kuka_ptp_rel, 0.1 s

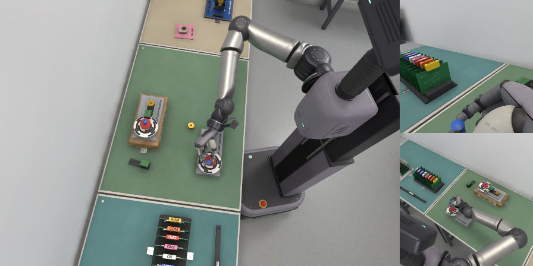R joints 91 48 70 121 22 21 -47, 461 68 946, -9 81 -57, 99 11 0, 5, tips 13 27 104, 13 51 106, 6 37 56, -8 35 50. Torso joints 765. Base. Camera 632 375 1894, -16 -40 -90, -98 18 9

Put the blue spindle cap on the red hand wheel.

PTP_REL {A1 -1.40, A2 1.04, A3 0.67, A4 1.44, A5 -2.13, A6 1.79, A7 0.85}
GRIP(0.0)
